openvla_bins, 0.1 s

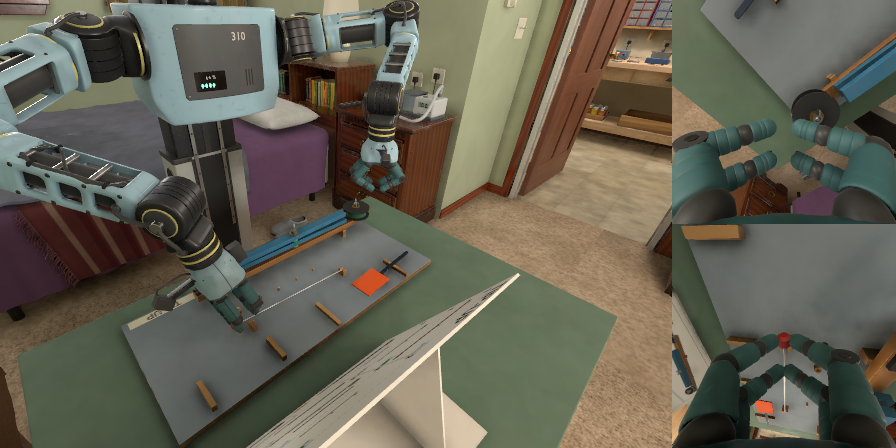R -156 152 565, 27 78 56, -69 -26 68, 9, tips 19 -12 130, 19 13 131, -19 6 128, -19 -6 128. L 98 -82 829, -3 84 55, -100 -1 -4, 13, tips 19 14 109, 19 -14 109, -19 -15 109, -19 15 109. Base. Camera 1274, 3 -84 -54

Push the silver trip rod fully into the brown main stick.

128 125 127 105 132 113 0 128 128 128 128 128 128 128 128 128 128 128 128 128 128 128 128 128 128 29 128 128 128 128 128 128 128 128 128 128 128 128 128 128 128
